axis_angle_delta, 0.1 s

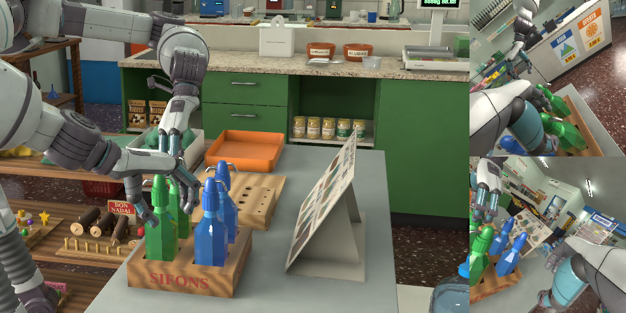R 481 -446 256, 30 10 -95, 89 32 32, 49, tips 22 23 153, 30 93 154, 6 93 154. L 483 -131 242, 3 -2 -100, 19 98 -1, 54, tips 21 -21 153, 34 -94 154, 9 -95 155. Camera 538 -1571 743, 6 95 -32, 100 -6 1

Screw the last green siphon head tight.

right position: 0.0 0.0 0.0; gripper: 5.0; thumb: 0.0 0.0 0.0; index: 0.0 0.0 0.0; middle: 0.0 0.0 0.0
left position: -0.1 0.0 3.3; rotation: 0.52 0.33 0.78 1.3; gripper: 5.3; thumb: 0.0 0.0 0.0; index: 0.0 0.0 0.0; middle: 0.0 0.0 0.0
